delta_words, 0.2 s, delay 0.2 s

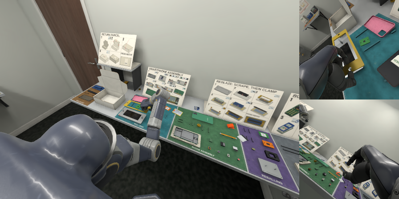R 471 489 37, 2 57 82, 2 -82 57, 9, tips 15 30 125, 16 63 125, 6 44 74, -10 40 66, -21 39 60. L -21 566 545, 0 100 4, 90 2 -43, 13, tips 18 -27 107, 18 -65 108, 7 -45 63, -10 -43 56, -22 -42 51. Base. Head 40 40. Camera 663, 0 64 76, 100 0 0

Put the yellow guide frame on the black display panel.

R left 1 away 1 tipaway 0 close 1t500500500i500500500m500500500r500500500l501500499 L left 4 down 3 tipaway 0 close 13t500495497i501509495m500501500r500500500l501501501 B500500500
